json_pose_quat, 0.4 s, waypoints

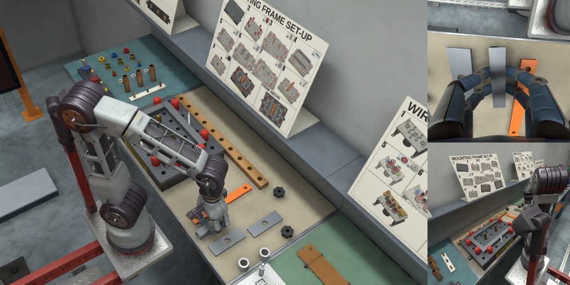R 504 -244 20, 0 0 -100, -8 100 0, 18, tips 18 -18 146, 18 17 146, -18 17 146, -18 -18 146. Base. Camera 86 -825 1161, 40 55 -73, 81 -59 0
{"arm": {"position": [0.504, -0.244, 0.020], "rotation": [0.000, -0.042, 0.999, -0.002], "gripper": 0.018, "thumb": [0.018, -0.018, 0.146], "index": [0.018, 0.017, 0.146], "middle": [-0.018, 0.017, 0.146], "ring": [-0.018, -0.018, 0.146]}, "base": [0.000, 0.000, 0.000]}

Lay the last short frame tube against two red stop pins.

{"arm": {"position": [0.507, -0.235, 0.032], "gripper": 0.003, "thumb": [0.018, 0.014, 0.129], "index": [0.018, -0.026, 0.118], "middle": [-0.018, -0.024, 0.120], "ring": [-0.018, 0.024, 0.119]}}
